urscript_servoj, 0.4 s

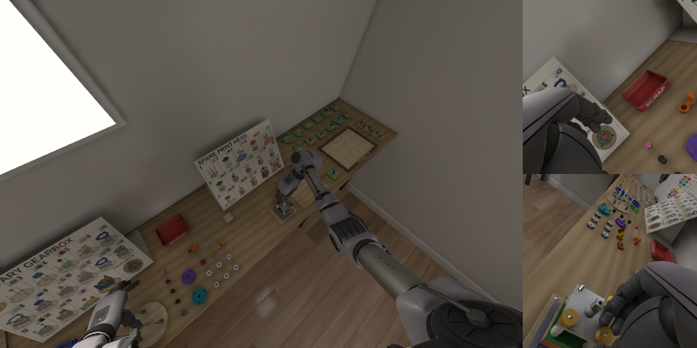R joints 28 16 63 51 -98 -97, 501 -311 104, 0 0 -100, -6 100 0, 18, tips 15 30 124, 22 64 125, 5 63 125, -11 40 66, -27 38 59. L joints -19 19 133 11 -76 13, 369 320 220, 0 0 -100, -100 0 0, 96, tips 15 12 123, 26 -105 124, 5 -106 125, -16 -106 122, -40 -102 103. Torso joints 711. Base. Head -28 58. Camera 221 -32 910, 47 -25 -85, -47 -88 0
servoj([0.4848, 0.2827, 1.1032, 0.8938, -1.7087, -1.6983]) # right
rq_move(207) # right
set_thumb([0.015, 0.030, 0.124]) # right
set_index([0.022, 0.064, 0.125]) # right
set_middle([0.005, 0.063, 0.125]) # right
set_ring([-0.011, 0.040, 0.066]) # right
set_little([-0.027, 0.038, 0.059]) # right
servoj([-0.3317, 0.3346, 2.3270, 0.1903, -1.3276, 0.2343]) # left
rq_move(0) # left
set_thumb([0.015, 0.012, 0.123]) # left
set_index([0.026, -0.105, 0.124]) # left
set_middle([0.005, -0.106, 0.125]) # left
set_ring([-0.016, -0.106, 0.122]) # left
set_little([-0.040, -0.102, 0.103]) # left
set_torso([0.711])
set_base([0.000, 0.000, 0.0000])
set_head([-0.4879, 1.0125])

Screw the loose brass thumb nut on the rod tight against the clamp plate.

rq_move(223) # right
set_thumb([0.015, 0.032, 0.124]) # right
set_index([0.022, 0.059, 0.125]) # right
set_middle([0.005, 0.061, 0.125]) # right
